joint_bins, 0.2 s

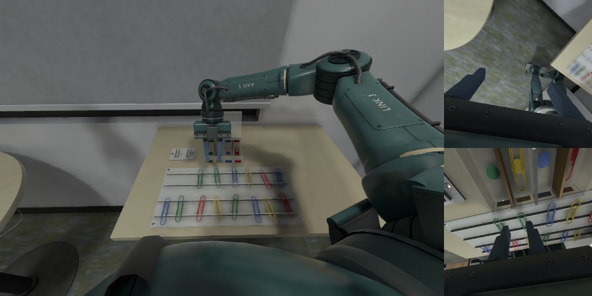R joints 98 32 -112 83 -56 84 -116, 444 -139 54, -41 16 -90, -36 -93 -1, 28. L joints -8 137 20 84 136 -100 11, 389 395 374, 0 0 -100, 0 -100 0, 110. Torso joints 374. Base. Head -22 44. Camera 105 -31 444, 67 -27 -69, -38 -93 0

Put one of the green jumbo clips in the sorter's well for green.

113 111 135 105 146 141 123 66 128 128 128 128 128 128 128 255 128 128 128 128 128 128
